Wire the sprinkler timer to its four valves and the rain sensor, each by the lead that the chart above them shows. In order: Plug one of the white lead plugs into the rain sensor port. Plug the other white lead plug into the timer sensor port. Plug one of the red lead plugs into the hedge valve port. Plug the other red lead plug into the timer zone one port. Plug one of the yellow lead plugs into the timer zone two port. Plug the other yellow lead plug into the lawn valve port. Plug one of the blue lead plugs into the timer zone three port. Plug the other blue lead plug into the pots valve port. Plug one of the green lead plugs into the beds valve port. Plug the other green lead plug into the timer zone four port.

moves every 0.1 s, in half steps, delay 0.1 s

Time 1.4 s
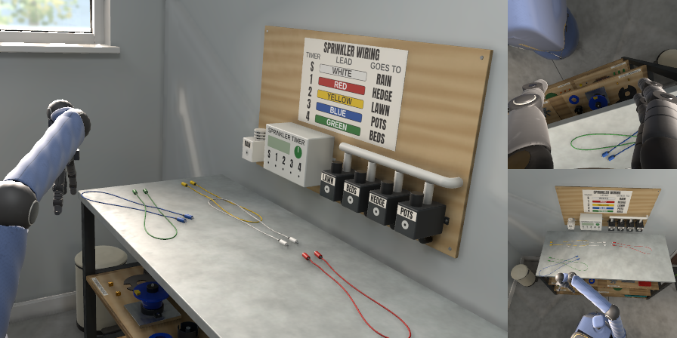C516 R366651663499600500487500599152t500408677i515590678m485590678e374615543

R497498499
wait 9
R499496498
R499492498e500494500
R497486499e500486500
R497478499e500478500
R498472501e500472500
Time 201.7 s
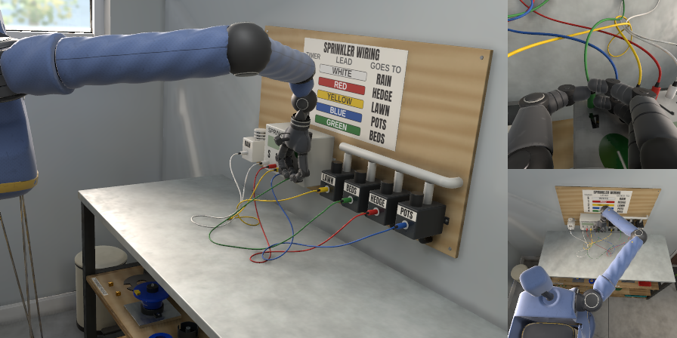C516 R538633684493598520452479585000t500486660i515502660m485512661e495524572

Rt500508493i500500497m500494495
Rt500497498i500513500m500504498
Rt500493499i500513500m500508499
Rt500492500i500516501m500508500
Rt500494500i500510501
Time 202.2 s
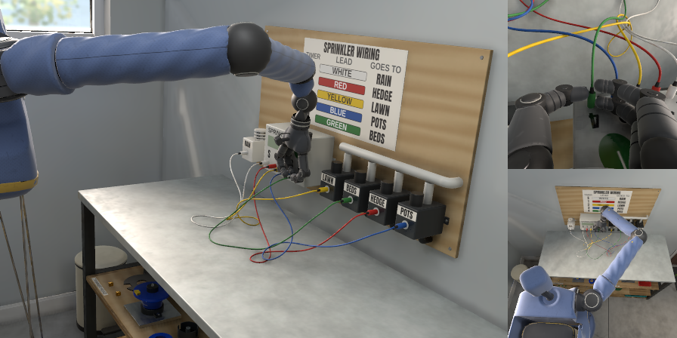C516 R539633684493598520452479585015t500480659i515516660m485519660e495524572

Rt500498500i500505500m500502500
hold
Rt500501500i500499500
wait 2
R489476497
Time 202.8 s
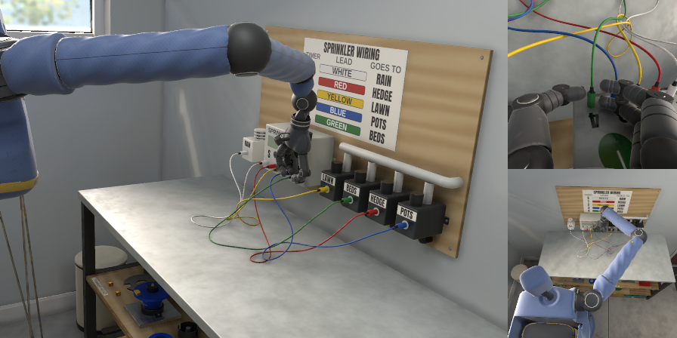C516 R538633684493598520452479585020t500478658i515520660m485521660e495524572

R481456490t500495500i500505500m500504500e495478487
R465454480t500487501i500513500m500512500
R447466471t500483506i500518507m500517507
R430478460t500487506m500514506
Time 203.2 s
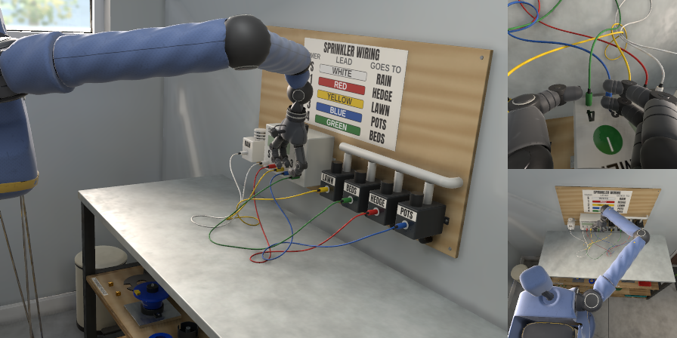C516 R532625680494598520452479585042t500467661i515531662m485531662e494520564

R418484450e489498431
R409482446i500502501e486496424
R410476447e485498431
R408472448e483498432
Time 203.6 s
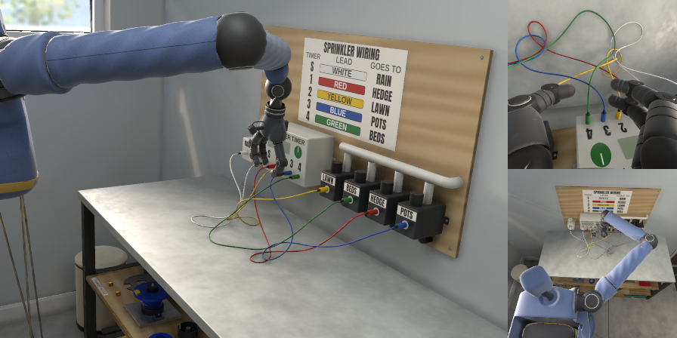C516 R514621669494598520452479585056t500460665i515539667m485539666e490519548

R411468449e481496433
R415468449e481498438
R425470455e482496448
R443478469
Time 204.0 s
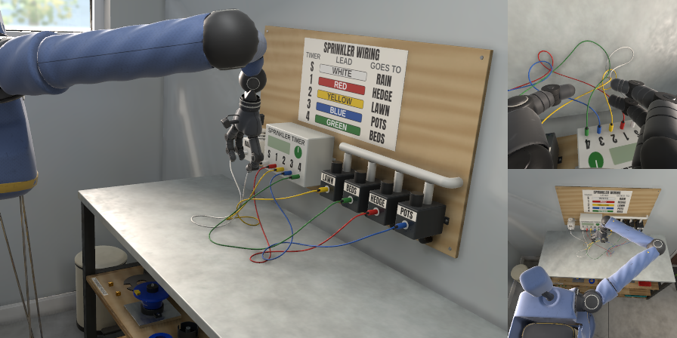C516 R496615658495598521452479585056t500460665i515539667m485539666e486517535

R461486482
R480490492
hold
hold
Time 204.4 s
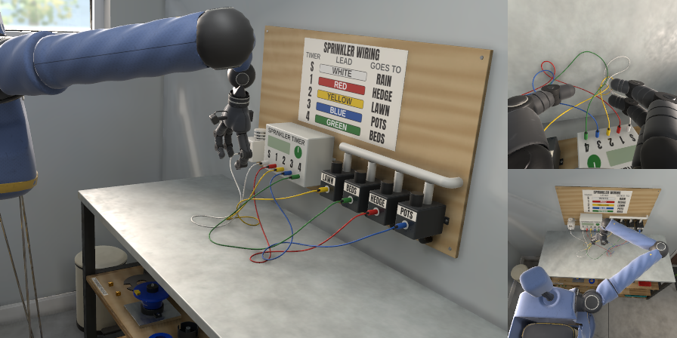C516 R492613655494598520452479585056t500460665i515539667m485539666e485517532

hold
hold
hold
hold
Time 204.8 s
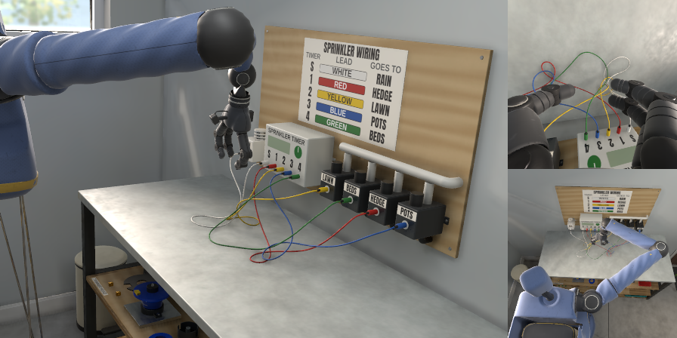C516 R492613655493598520452479585056t500460665i515539667m485539666e485517532

hold
hold
hold
hold
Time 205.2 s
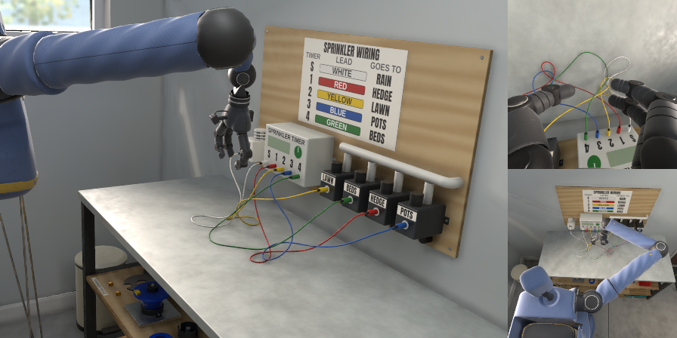C516 R492613655493598520452479585056t500460665i515539667m485539666e485517532

done
